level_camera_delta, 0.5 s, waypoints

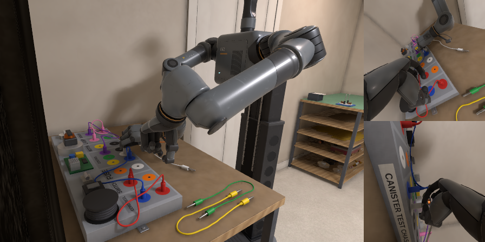R -215 335 784, -79 56 25, -54 -42 -73, 0, tips 16 37 107, 24 52 108, 6 45 64, -14 43 56. L -44 252 510, 0 100 0, 62 0 -78, 9, tips 17 -28 107, 26 -64 109, 6 -44 75, -13 -40 67. Base. Camera 408, 1 28 96, 100 -4 0

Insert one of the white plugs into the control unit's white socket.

R500499499501500499510t502490500i501512501m500498510r500497510 L499501499500500500501t500500500i500499500m500500500r500500500 B500500500
